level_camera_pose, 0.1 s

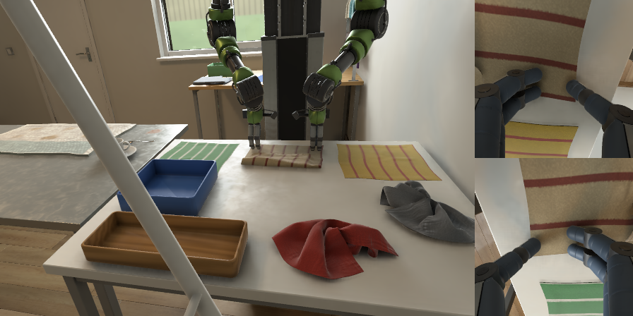R 42 434 1063, 0 100 0, -22 0 -97, 30, tips 0 -24 145, 12 23 146, -12 23 146. L 256 434 1010, 0 100 0, 23 0 97, 28, tips 0 23 145, 12 -22 147, -12 -22 146. Base. Camera 451, -3 42 91, 100 7 0
R511609516500600500478500403030t500500500i500500500m500500500 L564609502500600500523500597028t500500500i500500500m500500500 B500500500

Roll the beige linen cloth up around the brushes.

R511609516500600500478500403023t500504500i500496500m500496500 L564609502500600500523500597021t500497500i500505500m500504500
